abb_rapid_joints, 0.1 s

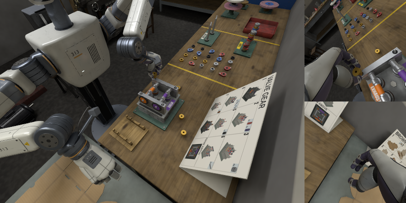R joints 103 65 -96 112 71 -68 49, 563 -284 136, 0 0 -100, 100 5 0, 24, tips 15 27 124, 23 66 126, 7 67 125, -9 40 66, -21 39 59. L joints 136 15 -125 110 118 -98 163, 434 136 173, 0 0 -100, 0 -100 0, 18, tips 14 -30 125, 24 -62 126, 6 -63 125, -11 -42 56, -22 -41 51. Torso joints 624. Camera 766 -271 657, -40 44 -80, 80 60 -6
T_ROB_R: MoveAbsJ [103.4,64.9,-96.1,112.1,70.7,-67.7,48.7], vmax, fine, tool0;
T_ROB_R: g_MoveTo 24.3;
T_ROB_R: Set_thumb [14.9,27.2,124.0];
T_ROB_R: Set_index [23.5,66.3,125.5];
T_ROB_R: Set_middle [6.5,66.7,125.1];
T_ROB_R: Set_ring [-9.5,40.1,65.9];
T_ROB_R: Set_little [-21.1,38.6,59.3];
T_ROB_L: MoveAbsJ [136.0,15.3,-124.5,110.5,118.2,-97.7,163.3], vmax, fine, tool0;
T_ROB_L: g_MoveTo 17.6;
T_ROB_L: Set_thumb [14.3,-30.2,124.6];
T_ROB_L: Set_index [23.9,-62.3,126.2];
T_ROB_L: Set_middle [6.0,-63.3,125.2];
T_ROB_L: Set_ring [-10.5,-42.3,56.1];
T_ROB_L: Set_little [-21.8,-41.0,51.2];
Set_torso [623.8];

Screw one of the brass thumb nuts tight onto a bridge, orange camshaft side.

T_ROB_R: MoveAbsJ [103.4,65.0,-96.1,112.1,70.6,-67.7,48.7], vmax, fine, tool0;
T_ROB_R: g_MoveTo 24.4;
T_ROB_R: Set_thumb [15.2,27.5,123.8];
T_ROB_R: Set_index [23.4,66.2,125.5];
T_ROB_R: Set_little [-21.3,39.1,58.6];
T_ROB_L: MoveAbsJ [135.3,15.2,-124.8,110.9,117.7,-97.0,163.9], vmax, fine, tool0;
T_ROB_L: g_MoveTo 3.0;
T_ROB_L: Set_thumb [15.7,-43.2,121.1];
T_ROB_L: Set_index [22.5,-54.5,124.0];
T_ROB_L: Set_middle [6.0,-58.2,123.2];
T_ROB_L: Set_ring [-10.7,-42.5,55.8];
T_ROB_L: Set_little [-21.3,-41.0,51.1];
